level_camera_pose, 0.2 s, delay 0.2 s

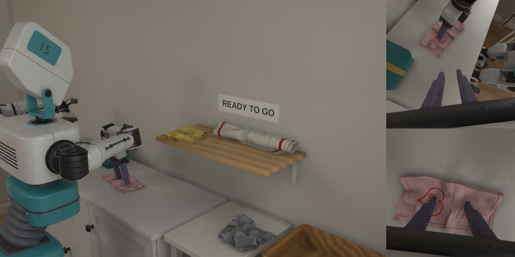R -342 783 1778, 16 98 13, 62 0 -78, 69. L -569 632 1861, 41 85 -33, -22 -26 -94, 30. Base. Camera 839, 0 29 96, 100 1 0
R415696694516598513562500422069 L358658715541585467478474406030 B500500500

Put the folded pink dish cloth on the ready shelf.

R415696694516598513562500422066
